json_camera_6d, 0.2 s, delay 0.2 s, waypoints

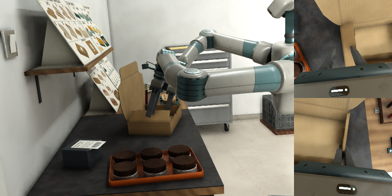R 105 78 1809, -26 91 31, 26 -24 93, 9. L 17 65 1503, -25 92 31, 26 -24 93, 59. Base. Camera 519, -8 -97 -23
{"right": {"position": [0.105, 0.078, 1.809], "rotation": [-0.929, -0.325, 0.176, 0.263, -0.244, 0.933], "gripper": 0.009}, "left": {"position": [0.017, 0.065, 1.503], "rotation": [-0.932, -0.315, 0.180, 0.262, -0.240, 0.935], "gripper": 0.059}, "base": [0.000, 0.000, 0.000]}

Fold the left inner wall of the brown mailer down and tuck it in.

{"right": {"position": [0.104, 0.080, 1.810], "rotation": [-0.931, -0.318, 0.176, 0.260, -0.242, 0.935], "gripper": 0.000}, "left": {"position": [0.020, 0.081, 1.520], "rotation": [-0.931, -0.317, 0.181, 0.266, -0.250, 0.931], "gripper": 0.060}, "base": [0.000, 0.000, -0.001]}
